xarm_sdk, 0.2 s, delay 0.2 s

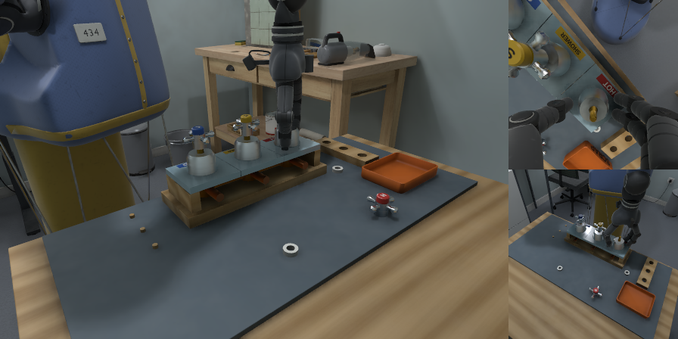R 634 25 925, 0 0 -100, -38 92 0, 68, tips 0 -46 177, 15 45 178, -15 44 178. Camera 941 -592 1165, -48 76 -43, 85 52 -3
arm.set_servo_cartesian([633.9, 25.0, 925.0, -179.9, 0.0, -157.5])
arm.set_gripper_position(378)
arm.move_thumb(0.0, -45.9, 176.6)
arm.move_index(15.2, 44.5, 177.7)
arm.move_middle(-15.2, 44.3, 177.8)

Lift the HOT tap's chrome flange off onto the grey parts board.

arm.set_servo_cartesian([633.5, 24.6, 925.0, -179.9, 0.0, -157.5])
arm.set_gripper_position(296)
arm.move_thumb(0.0, -37.6, 176.7)
arm.move_index(15.2, 36.4, 177.8)
arm.move_middle(-15.2, 36.2, 177.9)
